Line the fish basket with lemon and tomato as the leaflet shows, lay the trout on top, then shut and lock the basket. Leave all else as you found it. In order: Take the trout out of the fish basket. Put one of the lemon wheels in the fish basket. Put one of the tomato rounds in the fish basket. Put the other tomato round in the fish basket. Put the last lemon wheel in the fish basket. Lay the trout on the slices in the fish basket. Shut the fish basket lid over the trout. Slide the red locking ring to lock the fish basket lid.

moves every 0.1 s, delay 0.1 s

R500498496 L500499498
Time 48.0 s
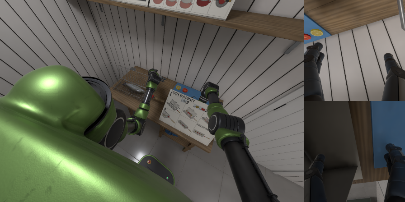C556 R588688355500600500560500580126t500425646i512574647m488574647e574605290 L512661437541563566433472569126t500575645i512426647m488426647e473652309

R505501504504500497500 L494496496500496498500
R515504516511500492500 L485491493499491495500
R523505527517500487500 L475486489499485491500
R528502534521500485500 L468483487498481489500
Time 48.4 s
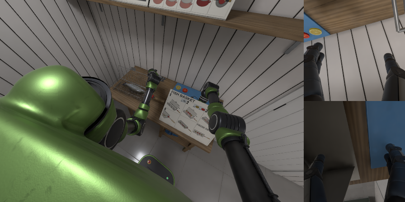C556 R590689358504600505560493580126t500425646i512574647m488574647e574604290 L510660436540562568429474566126t500575645i512426647m488426647e472653308

R531496536522500484500 L465483486498479488500
R532488536522500483500 L463484486498478488500t500499500i500501500m500501500
R532483531521504487500 L463488485498478488500t500497501i500503501m500503501
R531479524519511493500 L461491485498477488500t500490504i500508503m500508503
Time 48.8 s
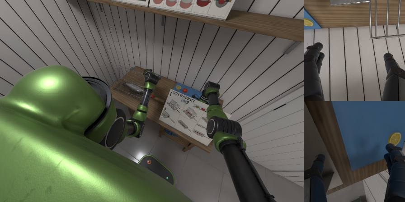C556 R600688370520594527557466575126t500425646i512574647m488574647e573610288 L499655433532559574414485549126t500575646i512427647m488427647e471654305

R531477515517517499500 L460495484498477488500t500496501i500503501m500503501
R531475507516520504500 L459499484498477488500t500490503i500507502m500507502
R531473500515522506500 L457505484498478487500t500486503i500511503m500511503
R531471494515522507500 L456509484498478487500t500505498i500496498m500496498
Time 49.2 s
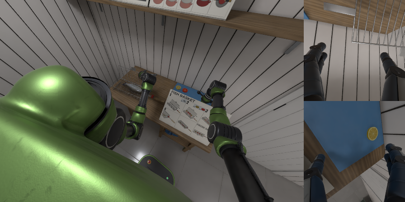C556 R609681376527588539567453558126t500425646i512574647m488574647e576615283 L487654428521557579404498527116t500566648i512433649m488433649e469655302

R532468487514522508500 L455513484497478487500i500494497m500494497
R533467481514522508500 L454516484497477488500
R533465476513522509500 L454517483497477488500
R534464471513522509500 L453518484498477488500
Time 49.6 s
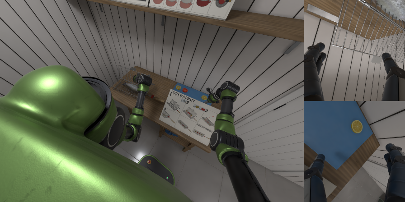C556 R619672373530584545582453533126t500425646i512574647m488574647e580623276 L473658424510557582401512504125t500572646i512430647m488430647e467656299

R533462466513522509500 L455517484498478488500
R533461461513523509500 L457517485498479488500
R532460457513523509500 L466513488498479485500
R531460453513523509500 L478508492499479479500
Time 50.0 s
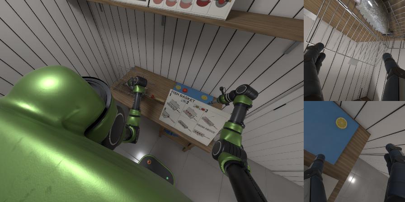C556 R629661363534581549591459506126t500425646i512574647m488574647e583631267 L459663420499558582405525481126t500573646i512429646m488429646e464657297

R530460449512522509500 L489503495500476472500
R529460445512522510500 L496500498501473464500
R527460442512523510500 L499499498502469458500
R526461439512523510500 L500499499502466453500
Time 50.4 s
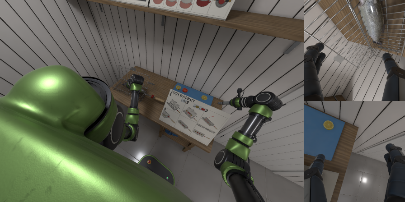C556 R639648349537578551593469479126t500425646i512574647m488574647e586637257 L455665419496558581424551459126t500573646i512429646m488429646e463656300

R523462437511523509500 L500499498502464449500
R520463435511523509500 L499499498502463447500
R517464433511523509500 L499498498502462447500
R515466432511524509500 L499498499502462447500
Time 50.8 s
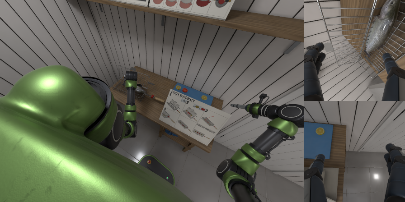C556 R646637330542576550587482454126t500425646i512574647m488574647e588642247 L455665419495558582480579443126t500573646i512429646m488429646e461655304

R512469432510523509500 L499499499502463448500
R508472433510523508500 L500500498502465450500
R505479446508519506500 L500500498502468454500
R502487465505512504500 L500499498501472459500
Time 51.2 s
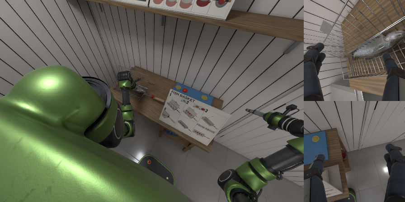C556 R650627309547574548574496433126t500425646i512574647m488574647e588646237 L455665419495558581545574450126t500573646i512429646m488429646e458655304

L498501498501474467500
L495506499500476475500
R499499498 L493510499499476482500
L491512499498476485500
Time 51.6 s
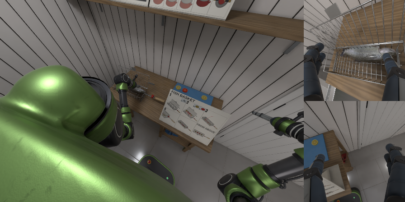C556 R651625304549574546569500427126t500425646i512574647m488574647e588648234 L454666419492560580579553468126t500573646i512429646m488429646e457656301

L490512498498476486500
L489512498497476487500
L489512498497476487500
L489512499497476487500
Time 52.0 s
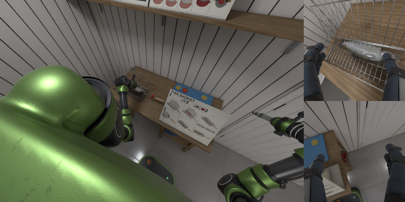C556 R651625303549574546569500427126t500425646i512574647m488574647e587648233 L451670418482564575591539489126t500573646i512429646m488429646e457657298

L490513499497476487500
L490513499497476487500
L490512499497476487500
L491511499498476487500
